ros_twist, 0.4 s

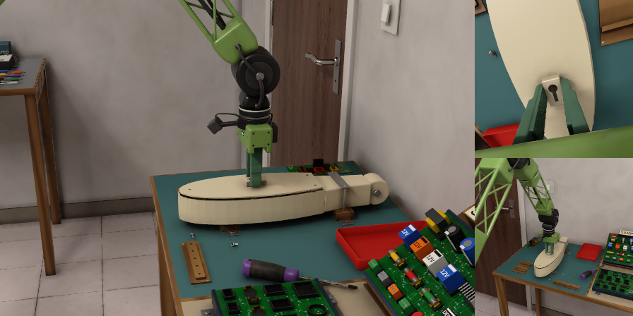R 853 -39 880, 0 0 -100, -1 100 0, 23. Base. Camera 583 -1249 1414, 18 92 -36, 98 -19 0

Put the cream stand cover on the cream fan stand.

twist: {linear: {x: 0.004, y: 0.001, z: -0.008}, angular: {x: -0.01, y: -0.04, z: -0.02}}
gripper: {position: 0.000}
cmd_vel: {linear: {x: 0.000, y: 0.000}, angular: {z: 0.000}}
